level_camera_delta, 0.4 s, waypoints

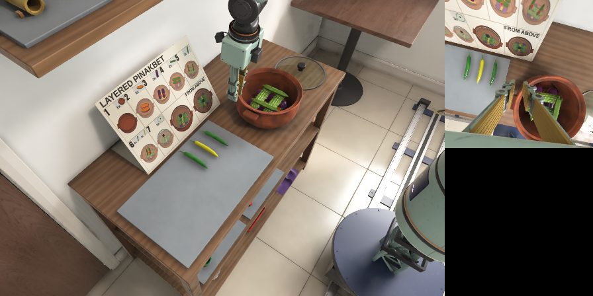R 42 761 795, -7 100 5, 51 -1 86, 23. Camera 1703, 0 81 59, 100 1 0

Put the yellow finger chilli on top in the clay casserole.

R364558417505492513500
